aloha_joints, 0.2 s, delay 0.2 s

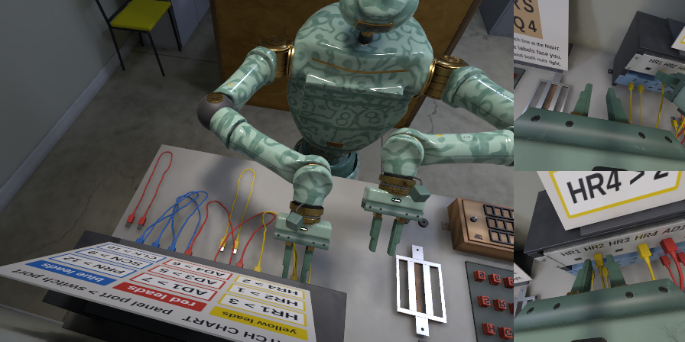R joints 111 21 -92 87 75 -86 -81, 708 -77 161, 76 0 -65, -1 -100 -1, 27. L joints 122 30 -98 111 82 -94 -66, 620 94 188, 77 -1 -64, -1 -100 0, 27. Torso joints 216. Base. Camera 899 -102 805, -55 -14 -82, -23 97 -2
[2.126, 0.523, -1.718, 1.940, 1.434, -1.635, -1.145, 0.24, 1.935, 0.374, -1.608, 1.524, 1.302, -1.494, -1.414, 0.24, 0.216, 0.000, 0.000, 0.000]

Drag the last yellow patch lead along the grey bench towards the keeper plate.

[2.129, 0.524, -1.717, 1.940, 1.436, -1.636, -1.146, 0.24, 2.015, 0.413, -1.618, 1.655, 1.392, -1.585, -1.318, 0.24, 0.215, 0.000, 0.000, 0.000]
